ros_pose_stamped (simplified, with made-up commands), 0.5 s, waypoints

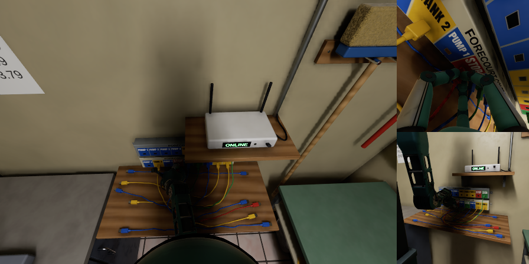R 576 92 969, 86 -15 -48, 10 -89 45, 5, tips 0 -15 150, 2 1 150, -13 7 151. Base. Camera 105 -2 1733, 69 -2 -73, -3 -100 0
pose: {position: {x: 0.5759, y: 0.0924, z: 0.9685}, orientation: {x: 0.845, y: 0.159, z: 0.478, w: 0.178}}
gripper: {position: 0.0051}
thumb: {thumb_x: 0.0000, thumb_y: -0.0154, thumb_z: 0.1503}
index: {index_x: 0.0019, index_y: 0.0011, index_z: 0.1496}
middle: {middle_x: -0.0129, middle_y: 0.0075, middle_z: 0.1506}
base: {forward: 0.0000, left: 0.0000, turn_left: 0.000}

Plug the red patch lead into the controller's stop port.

pose: {position: {x: 0.5885, y: 0.0916, z: 0.9680}, orientation: {x: 0.845, y: 0.158, z: 0.479, w: 0.179}}
gripper: {position: 0.0000}
thumb: {thumb_x: -0.0010, thumb_y: 0.0035, thumb_z: 0.1394}
index: {index_x: -0.0032, index_y: -0.0049, index_z: 0.1466}
middle: {middle_x: 0.0051, middle_y: -0.0126, middle_z: 0.1348}
